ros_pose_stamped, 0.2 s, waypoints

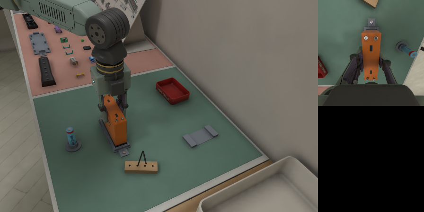R 650 5 83, 0 0 -100, -100 0 0, 33. Base. Camera 499 -463 551, 40 63 -66, 88 -47 9
pose: {position: {x: 0.6499, y: 0.0053, z: 0.0825}, orientation: {x: -0.708, y: 0.706, z: 0.000, w: 0.002}}
gripper: {position: 0.0328}
base: {forward: 0.0000, left: 0.0000, turn_left: 0.000}

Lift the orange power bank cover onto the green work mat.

pose: {position: {x: 0.6500, y: 0.0053, z: 0.0983}, orientation: {x: -0.709, y: 0.706, z: 0.000, w: 0.002}}
gripper: {position: 0.0000}
base: {forward: -0.0002, left: 0.0000, turn_left: 0.000}
